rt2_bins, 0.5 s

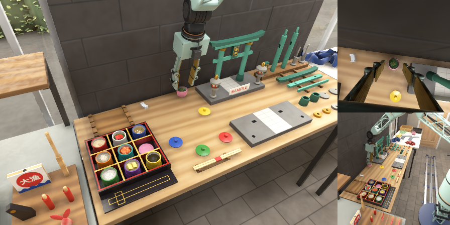R -100 -994 884, 1 -17 -99, -100 -1 -1, 72. Base. Camera 349 -229 1468, -33 -68 -66, -90 43 1

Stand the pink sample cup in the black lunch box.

0 128 126 119 128 128 128 151 128 128 128
